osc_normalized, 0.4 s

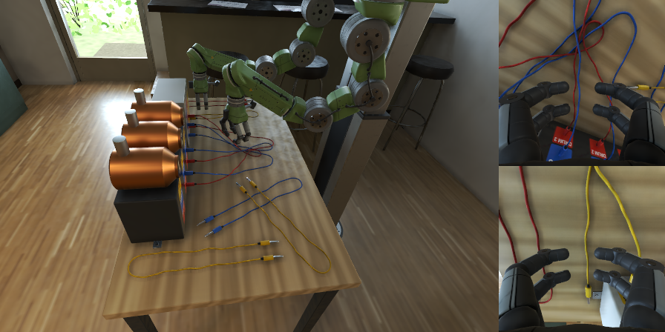R 558 -249 41, -2 0 -100, -4 100 0, 33, tips 18 -24 131, 18 25 131, -18 25 131, -18 -25 131. L 428 116 101, 0 1 -100, -49 87 1, 34, tips 18 25 131, 18 -25 131, -18 -25 130, -18 25 131. Base. Camera 515 921 672, -14 -74 -66, -99 13 6

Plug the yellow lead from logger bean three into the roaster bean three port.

[0.062, 0.052, -0.048, 0.000, 0.000, 0.000, 0.48, 0.000, 0.000, 0.000, 0.000, 0.000, 0.000, 0.000, 0.000, 0.000, 0.000, 0.000, 0.000, -0.003, 0.001, 0.001, 0.000, 0.000, 0.000, 0.47, 0.000, 0.000, 0.000, 0.000, 0.000, 0.000, 0.000, 0.000, 0.000, 0.000, 0.000, 0.000, 0.000, 0.000, 0.000]
